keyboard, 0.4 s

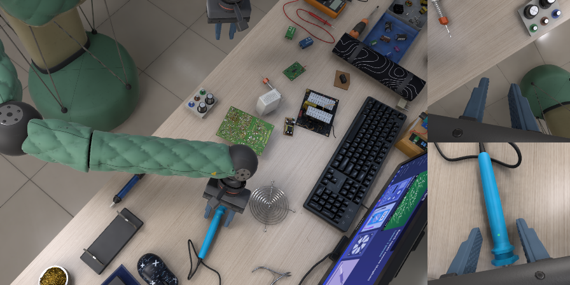R 81 1015 215, -19 87 -45, -92 0 38, 48. L 91 855 705, -1 100 0, -99 -1 -11, 28. Base. Camera 1036, 6 92 39, 100 -7 0

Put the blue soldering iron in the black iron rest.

R> a1 f1 x40
